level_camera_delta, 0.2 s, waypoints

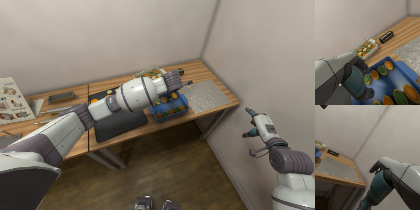R 480 583 317, 9 83 55, 14 -56 82, 86, tips 21 -14 152, 22 130 153, 9 54 93. L 51 606 517, 2 100 -5, 36 -5 -93, 54, tips 21 -21 153, 34 -95 154, 9 -96 155. Base. Head 9 53. Camera 1519, 0 80 60, 100 0 0

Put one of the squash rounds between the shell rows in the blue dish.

R500500500500500500501t500500500i500500500m500500500 L484499505505500503499t500500500i500500500m500500500 B500500500
